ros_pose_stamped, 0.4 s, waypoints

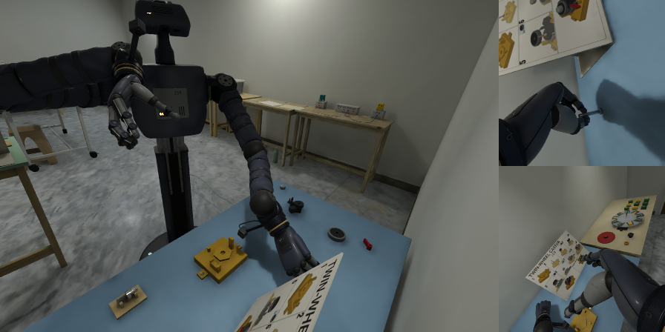R 562 -86 415, 56 58 -60, 65 -75 -11, 96, tips 15 -12 123, 21 106 124, 4 106 125, -13 107 122, -28 104 102. L 765 223 47, 32 64 -69, -90 44 0, 0, tips 15 -36 124, 16 -55 126, 6 -44 73, -10 -40 64, -21 -40 58. Base. Camera 1045 -106 549, -81 40 -44, 42 91 5
right_pose: {position: {x: 0.5617, y: -0.0861, z: 0.4153}, orientation: {x: -0.845, y: -0.290, z: -0.400, w: 0.204}}
right_gripper: {position: 0.0960}
right_thumb: {thumb_x: 0.0149, thumb_y: -0.0120, thumb_z: 0.1231}
right_index: {index_x: 0.0211, index_y: 0.1056, index_z: 0.1242}
right_middle: {middle_x: 0.0039, middle_y: 0.1063, middle_z: 0.1253}
right_ring: {ring_x: -0.0125, ring_y: 0.1067, ring_z: 0.1216}
right_little: {little_x: -0.0282, little_y: 0.1044, little_z: 0.1022}
left_pose: {position: {x: 0.7649, y: 0.2232, z: 0.0470}, orientation: {x: -0.485, y: 0.782, z: 0.206, w: 0.332}}
left_gripper: {position: 0.0000}
left_thumb: {thumb_x: 0.0151, thumb_y: -0.0355, thumb_z: 0.1242}
left_index: {index_x: 0.0162, index_y: -0.0550, index_z: 0.1256}
left_middle: {middle_x: 0.0064, middle_y: -0.0436, middle_z: 0.0727}
left_ring: {ring_x: -0.0102, ring_y: -0.0404, ring_z: 0.0644}
left_little: {little_x: -0.0212, little_y: -0.0395, little_z: 0.0581}
base: {forward: 0.0000, left: 0.0000, turn_left: 0.000}

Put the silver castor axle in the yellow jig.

right_pose: {position: {x: 0.5613, y: -0.0860, z: 0.4155}, orientation: {x: -0.845, y: -0.290, z: -0.400, w: 0.204}}
left_pose: {position: {x: 0.7640, y: 0.2227, z: 0.0509}, orientation: {x: -0.484, y: 0.783, z: 0.205, w: 0.333}}
left_thumb: {thumb_x: 0.0157, thumb_y: -0.0393, thumb_z: 0.1229}
left_index: {index_x: 0.0164, index_y: -0.0517, index_z: 0.1249}
left_middle: {middle_x: 0.0064, middle_y: -0.0436, middle_z: 0.0704}
left_ring: {ring_x: -0.0102, ring_y: -0.0404, ring_z: 0.0631}
left_little: {little_x: -0.0206, little_y: -0.0399, little_z: 0.0573}
base: {forward: -0.0002, left: 0.0000, turn_left: 0.000}
